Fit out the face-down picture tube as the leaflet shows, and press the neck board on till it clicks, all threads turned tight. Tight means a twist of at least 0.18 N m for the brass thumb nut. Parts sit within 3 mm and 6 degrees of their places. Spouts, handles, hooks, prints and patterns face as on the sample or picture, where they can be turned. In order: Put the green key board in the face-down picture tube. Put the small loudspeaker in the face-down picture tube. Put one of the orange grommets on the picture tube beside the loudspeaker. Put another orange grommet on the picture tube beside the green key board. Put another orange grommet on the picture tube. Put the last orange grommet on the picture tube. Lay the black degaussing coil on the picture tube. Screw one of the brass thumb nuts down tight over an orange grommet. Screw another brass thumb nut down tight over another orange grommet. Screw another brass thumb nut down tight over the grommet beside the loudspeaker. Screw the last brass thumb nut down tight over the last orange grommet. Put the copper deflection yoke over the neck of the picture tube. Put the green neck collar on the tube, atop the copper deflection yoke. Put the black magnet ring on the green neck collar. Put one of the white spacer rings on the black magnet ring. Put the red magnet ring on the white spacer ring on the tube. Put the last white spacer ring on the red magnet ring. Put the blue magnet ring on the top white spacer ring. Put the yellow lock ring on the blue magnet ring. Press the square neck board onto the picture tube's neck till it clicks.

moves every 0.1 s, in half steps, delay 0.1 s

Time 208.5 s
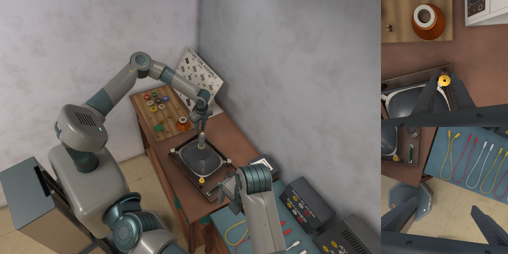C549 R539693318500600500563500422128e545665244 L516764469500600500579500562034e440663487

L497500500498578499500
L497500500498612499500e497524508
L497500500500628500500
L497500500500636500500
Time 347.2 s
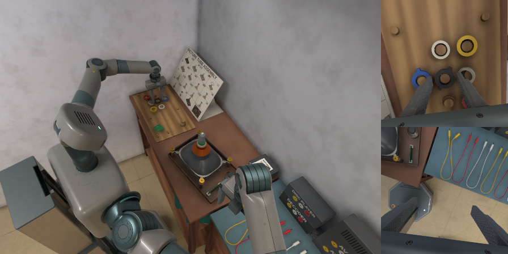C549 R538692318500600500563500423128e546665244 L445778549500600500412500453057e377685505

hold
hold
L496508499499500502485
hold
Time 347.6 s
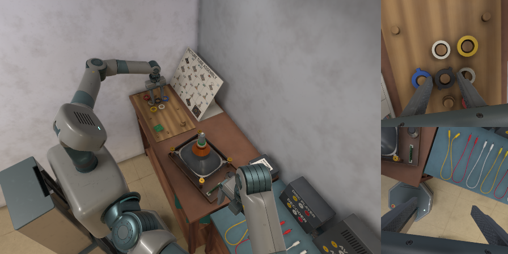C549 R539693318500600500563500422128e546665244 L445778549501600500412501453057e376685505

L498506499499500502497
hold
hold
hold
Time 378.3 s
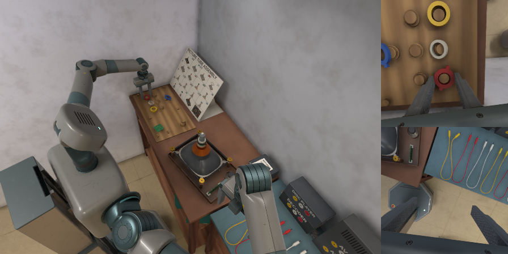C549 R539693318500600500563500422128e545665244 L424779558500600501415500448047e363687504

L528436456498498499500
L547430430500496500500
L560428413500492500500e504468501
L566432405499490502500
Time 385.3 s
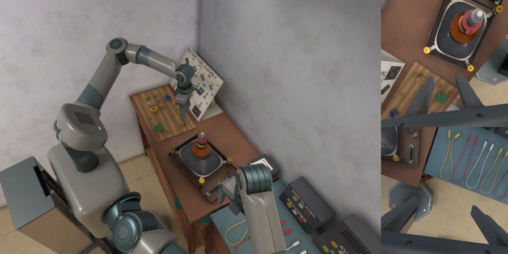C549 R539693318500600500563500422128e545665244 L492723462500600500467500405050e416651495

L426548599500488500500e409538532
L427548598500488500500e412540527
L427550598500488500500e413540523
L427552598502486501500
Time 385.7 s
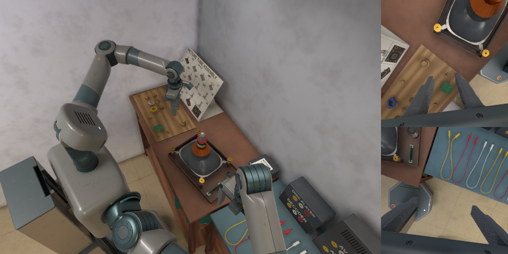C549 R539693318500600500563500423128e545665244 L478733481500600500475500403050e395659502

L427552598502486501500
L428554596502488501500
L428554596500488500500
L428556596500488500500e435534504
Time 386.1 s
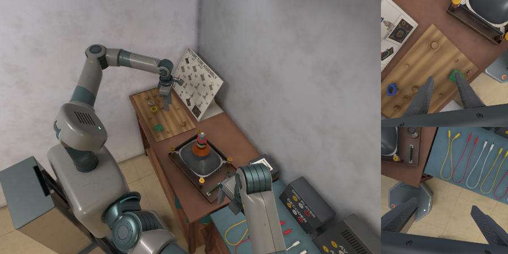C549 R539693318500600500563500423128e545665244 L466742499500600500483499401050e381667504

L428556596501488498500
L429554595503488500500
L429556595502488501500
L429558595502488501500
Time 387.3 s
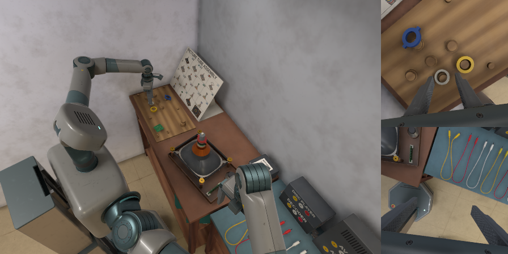C549 R538692319500600500563500423128e545665244 L434774543501600499500499400050e362682503

L495508504502500501500
hold
L498498499
hold
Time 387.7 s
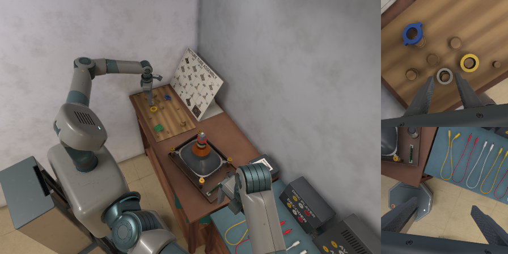C549 R538693318500600500563500423128e545665244 L434775543500600500500500400050e363682503

L500498500502498501500
L500498500498490509500
L503500500497480518500
L502500501494472525500
L503502500494468528500
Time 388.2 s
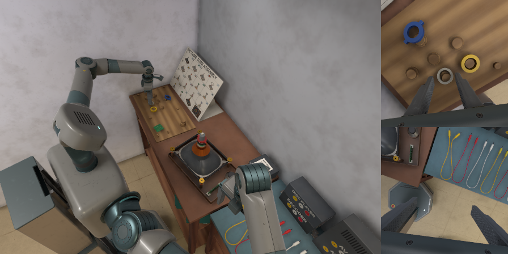C549 R538692318500600500563500422128e545665244 L434775544496600499505499400050e366682504

L500500500493468530500
L500498500493468530500e592502504
L501498498493466530500
L501498498494466528500
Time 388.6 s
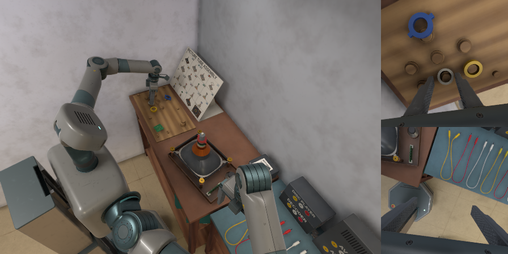C549 R538693318500600500563500423128e545665244 L434776544477597491527497404050e384683505

L503498500494468528500
L503498500495472526500
hold
hold
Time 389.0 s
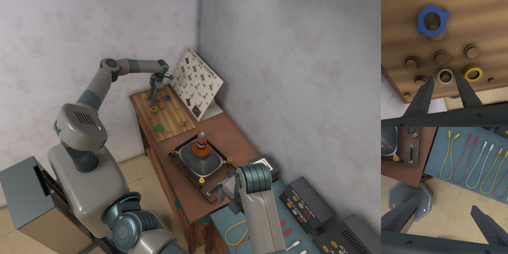C549 R539693318500600500563500423128e545665244 L435776544464592482545500411050e398686505

L497498498
L498498499500500500500
hold
hold
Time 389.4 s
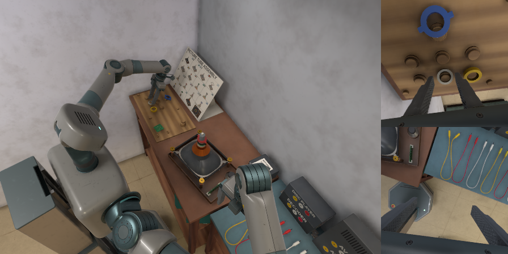C549 R538692318500600500563500423128e545665244 L435776544463591481547500412050e399686504

hold
hold
hold
L498498496
L499498494
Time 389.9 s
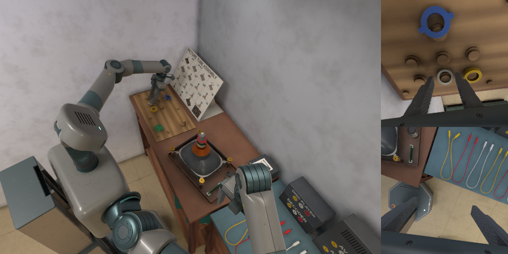C549 R539693318500600500563500423128e545665244 L435776544463591481547500412050e399686504

hold
hold
hold
L497506498
L492512497
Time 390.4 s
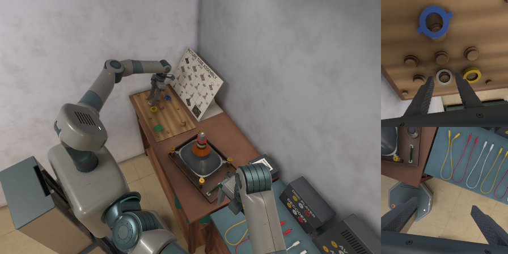C549 R539693318500600500563500423128e545665244 L435776544463591481547500412050e398686505

L489518494
L489516494
L494510495
L497504498
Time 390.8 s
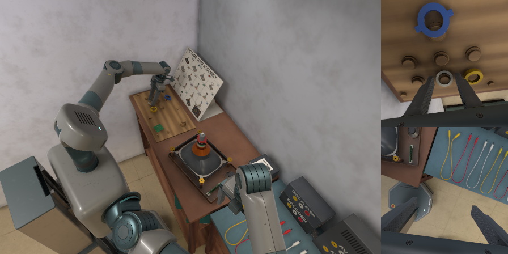C549 R539693318500600500563500423128e545665244 L434779543463591481547500412050e397688505

hold
L498500499500500500484
hold
hold
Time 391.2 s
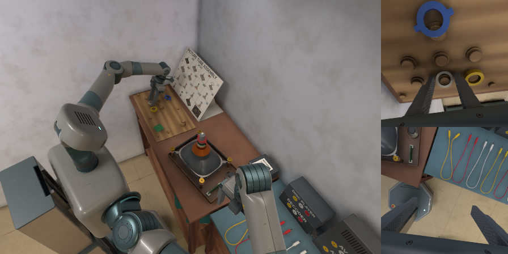C549 R539693318500600500563500423128e545665244 L434779543463591481547500412038e397688505

hold
L498498499500500500493
L498498499500500500504
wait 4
L498484499
L500468497
Re504500505 L508446486501500498500e492466501
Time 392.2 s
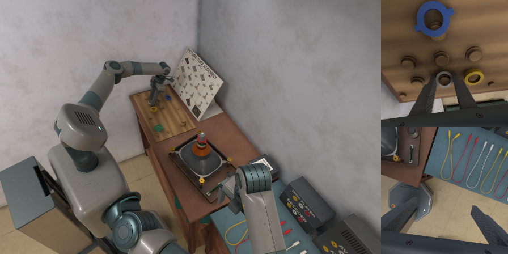C549 R539693318500600500563500423128e545665244 L434778543463591481547500412038e397688505

L517430470e487456500
L534418448502500497500e484450501
L549414427501500496500e488450499
L560416413502500494500e488450496
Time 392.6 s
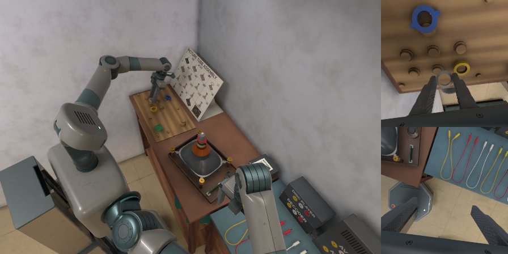C549 R538693318500600500563500423128e546665244 L438767537464592482546501411038e394681505

L564418408502498491500e494450495
L565424403503498490500
L567426403504498488500
L569430401504500488500
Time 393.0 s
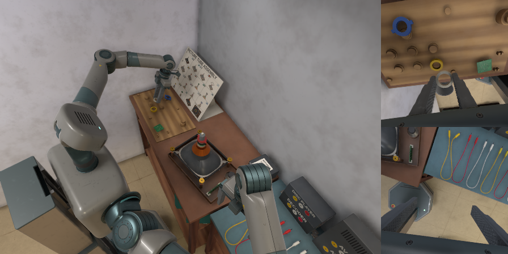C549 R539693318500600500563500423128e546665244 L449753522469594485547501412038e391671504

L570432400504500488500e523460492
L571434398503500490500
L571436398504500488500
L572438397504500488500
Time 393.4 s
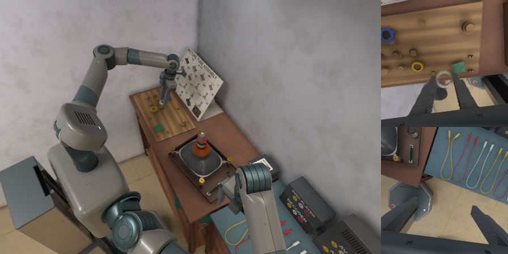C549 R539693318500600500563500423128e546665244 L463740502476596488547501412038e395663503

L571440398506500489500e545458484
L572442397506500489500
L572444397504500488500
L573446395504500488500
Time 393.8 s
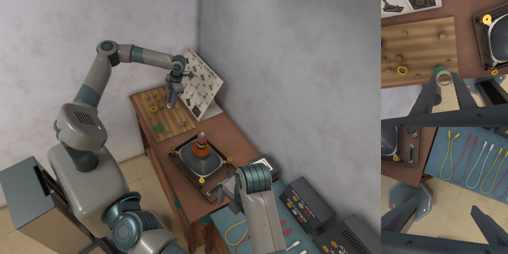C549 R539693318500600500563500423128e546665244 L475731486482598492547501412038e401657501

L573450395504500488500e566460472
L575452393504500488500e572458467
L575454393504500488500e576458462
L575456393504500488500e580462457
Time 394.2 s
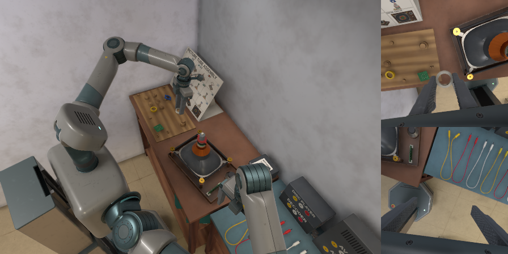C549 R539693318500600500563500423128e546665244 L490721466490599495547501412038e416648494

L575458393504500488500e580464453
L576464392504500488500e581466448
L574468391504500488500
L574474391504500491500
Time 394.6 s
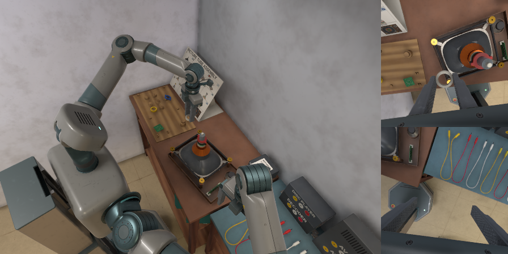C549 R539693318500600500563500423128e546665244 L502715449495600498547500412038e426643488

L572482394503500492500
L560500410502500494500
L543518435e558502459
L522530464
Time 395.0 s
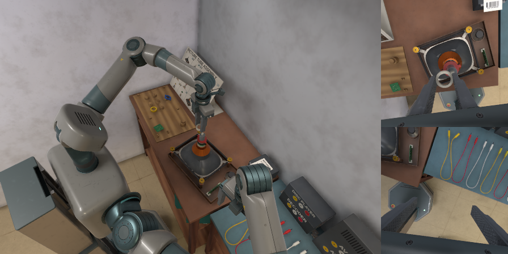C549 R539693318500600500563500422128e546665244 L514714431499600500547501412038e441639477

L508530486
L500522497
hold
hold
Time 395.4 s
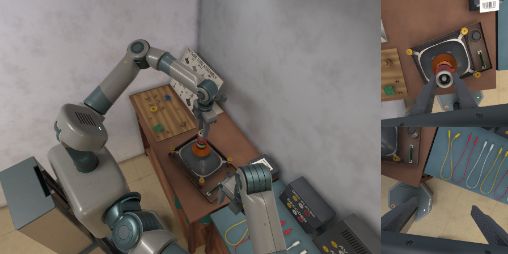C549 R539693318500600500563500423128e546665244 L516718429500600500547500412038e445641474

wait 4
L496498502
hold
L496498502
hold
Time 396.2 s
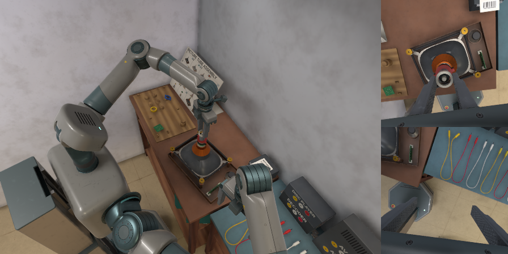C549 R539693318500600500563500422128e546665244 L516719429500600500547500412038e445641475

hold
L497506500
L497512500
L497518500
L497522500
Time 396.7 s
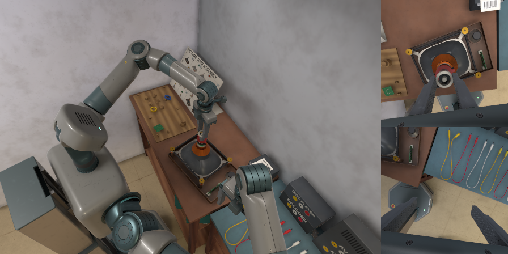C549 R539693318500600500563500423128e546665244 L516720429500600500547500412038e445642475

L497530500
L497538500
L497536500
L497530500
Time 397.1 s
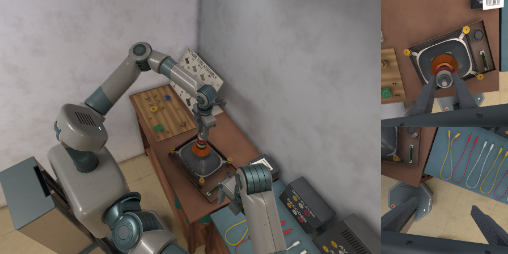C549 R539693318500600500563500423128e546665244 L516726429500600500547500412038e446644476

L497516500
hold
hold
L496500499500500500510
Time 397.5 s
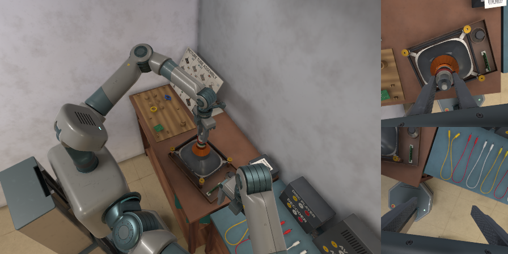C549 R539693318500600500563500423128e546665244 L516729429500600500547500412038e447647476

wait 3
L497498500
hold
hold
L497484500
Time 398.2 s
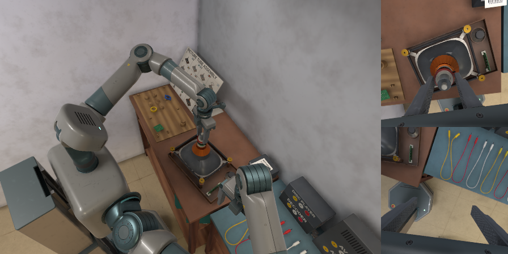C549 R539693318500600500563500423128e546665244 L516729429500600500547500412048e447647476

L497464500
L497436500e493468490
L495420504e486458489
L488420523
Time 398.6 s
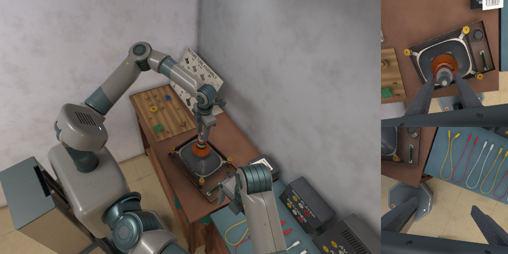C549 R539693318500600500563500423128e546665244 L516720429500600500547500412048e445642475

L476436549
L463462582500498500500
L454484605502496501500
L447504618502494501500e429514552
